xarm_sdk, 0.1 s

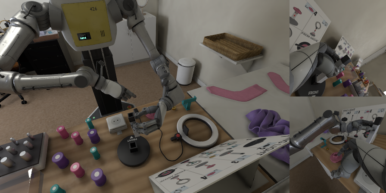R 463 99 917, -30 60 -74, 90 45 0, 39, tips 12 13 134, 16 88 136, 7 47 80, -11 44 71. L 693 55 966, -16 -98 -9, -99 16 1, 16, tips 16 -35 133, 23 -68 135, 6 -67 134, -11 -66 131. Base. Camera 1039 -24 1405, -70 26 -66, 37 93 -3
right.set_servo_cartesian([462.6, 98.7, 916.9, -179.9, -42.1, 116.4])
right.set_gripper_position(318)
right.move_thumb(12.4, 12.7, 134.1)
right.move_index(16.5, 88.4, 135.6)
right.move_middle(6.6, 47.0, 80.1)
right.move_ring(-10.9, 43.5, 71.3)
left.set_servo_cartesian([693.4, 55.3, 966.2, 173.4, -84.7, -92.8])
left.set_gripper_position(129)
left.move_thumb(16.2, -35.5, 133.3)
left.move_index(23.1, -67.7, 135.1)
left.move_middle(6.2, -67.1, 134.4)
left.move_ring(-11.1, -66.0, 131.1)
base.move(0.0, 0.0, 0.0)

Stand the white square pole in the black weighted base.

right.set_servo_cartesian([462.5, 98.7, 917.0, -179.9, -42.2, 116.4])
right.set_gripper_position(320)
right.move_thumb(12.5, 12.0, 133.6)
right.move_index(16.4, 89.1, 135.8)
right.move_middle(6.6, 46.7, 80.4)
right.move_ring(-10.9, 43.6, 72.0)
left.set_servo_cartesian([706.0, 40.3, 950.3, 142.7, -89.3, -62.6])
left.set_gripper_position(5)
left.move_thumb(16.1, -71.5, 116.3)
left.move_index(22.1, -45.7, 126.1)
left.move_middle(5.9, -56.2, 129.5)
left.move_ring(-11.7, -59.9, 128.9)
base.move(-0.1, 0.0, 0.0)
